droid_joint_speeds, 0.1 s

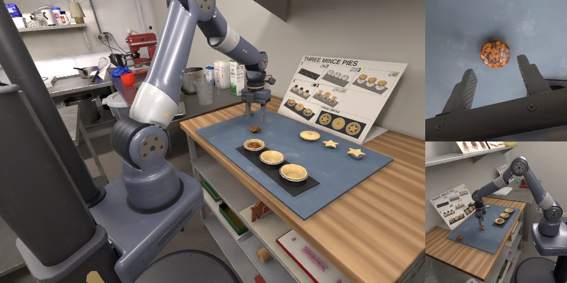R joints 9 42 76 0 62 -2, 558 -77 81, 0 0 -100, -13 -99 0, 57. Torso joints 517. Base. Camera -183 -424 437, 68 54 -49, 58 -81 -9

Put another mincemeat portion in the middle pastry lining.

[-0.02, 0.22, 0.03, 0.00, -0.25, 0.02, 0.49, 0.000, 0.000, 0.000, 0.00]
